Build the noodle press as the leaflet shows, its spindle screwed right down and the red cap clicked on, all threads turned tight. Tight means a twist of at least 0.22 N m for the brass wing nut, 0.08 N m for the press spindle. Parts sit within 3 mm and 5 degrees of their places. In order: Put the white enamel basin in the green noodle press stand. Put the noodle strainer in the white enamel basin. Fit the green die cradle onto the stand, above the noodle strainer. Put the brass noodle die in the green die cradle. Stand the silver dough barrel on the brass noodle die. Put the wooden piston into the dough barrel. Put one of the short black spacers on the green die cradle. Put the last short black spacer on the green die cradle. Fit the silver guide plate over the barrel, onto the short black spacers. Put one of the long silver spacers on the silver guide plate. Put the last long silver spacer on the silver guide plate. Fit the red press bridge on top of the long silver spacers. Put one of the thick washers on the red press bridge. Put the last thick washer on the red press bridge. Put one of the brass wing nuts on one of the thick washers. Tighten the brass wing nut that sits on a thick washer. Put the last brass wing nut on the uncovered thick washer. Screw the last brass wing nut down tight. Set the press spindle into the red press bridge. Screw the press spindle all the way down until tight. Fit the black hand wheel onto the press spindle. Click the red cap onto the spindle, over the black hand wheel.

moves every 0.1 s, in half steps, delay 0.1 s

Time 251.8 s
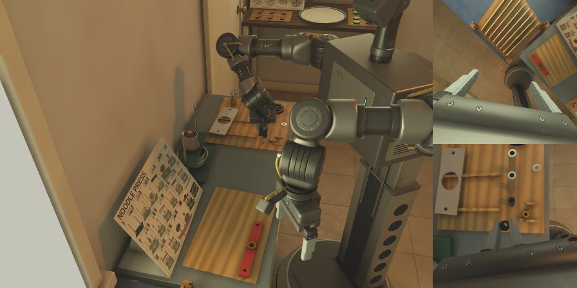C538 R542768621500590543600500499018e512670629 L538679394500600500469500595110e600602391

R413486459500488500500
R405482449500482500500
R403472443501476502500
R408460439501472502500e471446441
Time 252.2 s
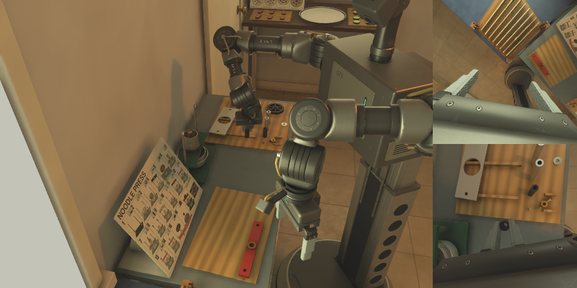C538 R524764611495590543599500511018e509663623 L538679394500600500469500595110e600603391

R412450438501470502500e474430433
R416440438500470500500e483426444
R421434440500472500500
R423428440500472500500e496426461
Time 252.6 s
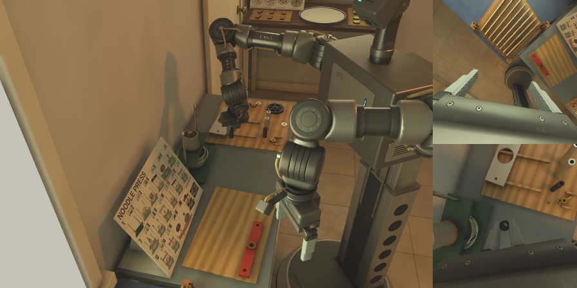C538 R506752599486590542595500531018e505649612 L538679393500600500469500595110e600603391

R427428440500470500500e500422455
R427424438500470500500e504422455
R431424439501470502500
R431422439501470502500
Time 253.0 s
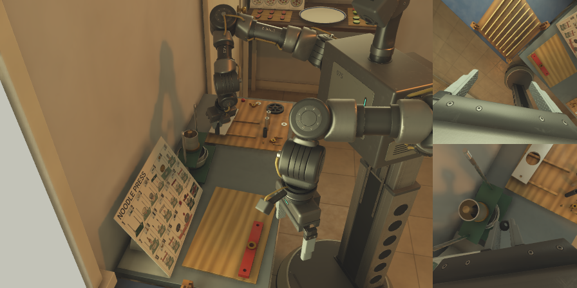C538 R492737587478590538587500550018e505634604 L538679394500600500469500595110e600603391

R431424439500472500500
R427426438500472500500
R426432436500472500500
R432446441500474500500e507468467
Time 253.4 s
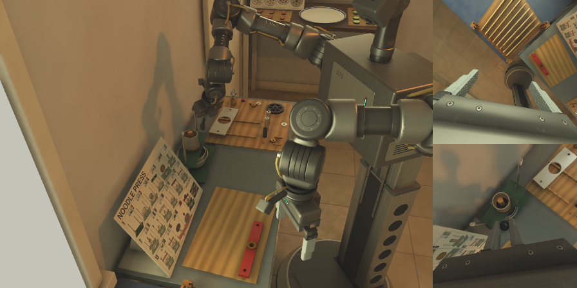C538 R479724576472590534577500564018e507627600 L538679394500600500469500595110e600603391

R439462447499478503500e504478466
R450480459499482503500
R462494470498488501500
R476504483500494500500
